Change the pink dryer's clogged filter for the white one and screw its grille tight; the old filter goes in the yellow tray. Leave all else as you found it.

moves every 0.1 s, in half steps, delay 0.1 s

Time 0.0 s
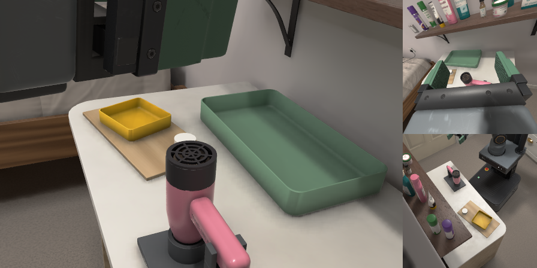C529 R495512311571509570569511428095e387464283

hold
R498506523498488508500
R496514557495470522500
R489530590489452542500
R479548608478440559500
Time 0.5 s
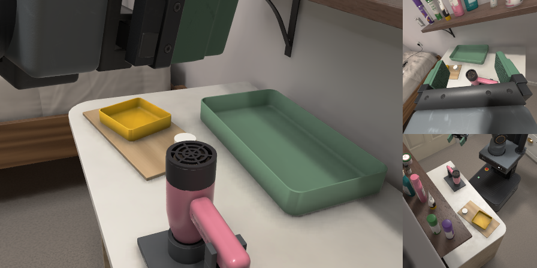C529 R495514318560517578577517438095e390464282

R471566608461440570500
R470582590443448574500
R479584563428462565500
R496580538419478551500
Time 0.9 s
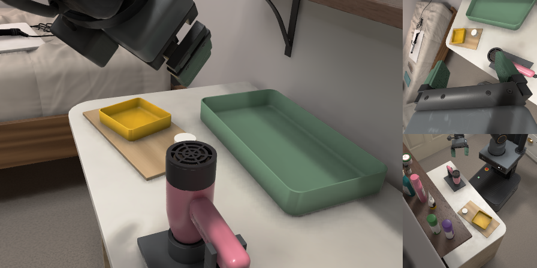C529 R488529339506561579582542461095e407463283

R514568522419494533500
R528556511424504515500
R539546509429512500500
R549540509435516487500
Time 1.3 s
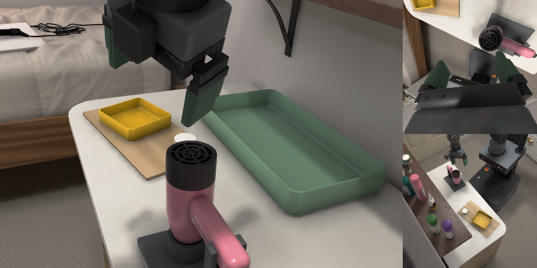C529 R492542342488594533575530442095e424467292

R544538510449514483500
R531540508467510485500
R517530504485506491500
R506514501
